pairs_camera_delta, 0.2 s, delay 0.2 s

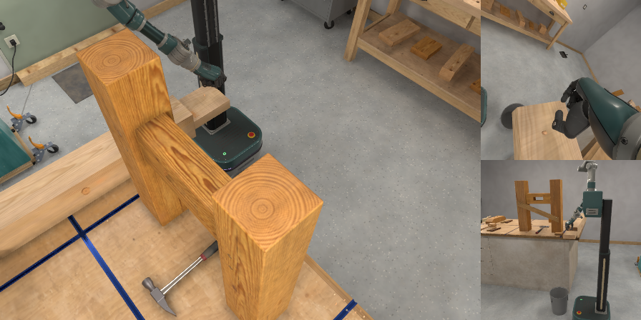R -107 -305 1634, 11 61 78, 99 -7 -8, 9, tips 18 30 107, 18 64 108, 7 43 74, -10 40 66, -22 39 60. Camera 2204, -1 -57 -82

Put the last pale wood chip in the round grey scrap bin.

position x=-56 y=+21 z=+12 rotation rx=+2.2 ry=-12.2 rz=-4.3 grip=+1 thumb thumb_x=+0 thumb_y=-1 thumb_z=+0 index index_x=+0 index_y=+0 index_z=+1 middle middle_x=+0 middle_y=+0 middle_z=-1 ring ring_x=+0 ring_y=+0 ring_z=+0 little little_x=+1 little_y=+0 little_z=-1
